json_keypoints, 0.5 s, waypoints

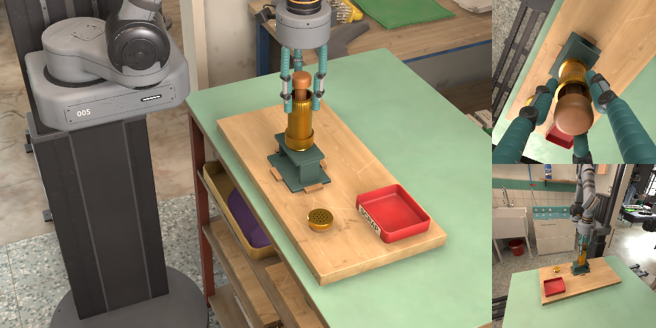R 236 386 208, 0 0 -100, -97 24 0, 47. Base. Camera 1286 -115 962, -74 27 -62, 36 93 -2
{"arm": {"points": [236.3, 386.1, 327.8, 269.1, 377.9, 207.8, 203.7, 394.2, 207.8]}, "base": [0.0, 0.0, 0.000]}

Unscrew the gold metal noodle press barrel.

{"arm": {"points": [237.5, 386.6, 328.0, 246.6, 397.2, 208.0, 228.0, 375.2, 208.1]}, "base": [-0.2, 0.0, 0.000]}
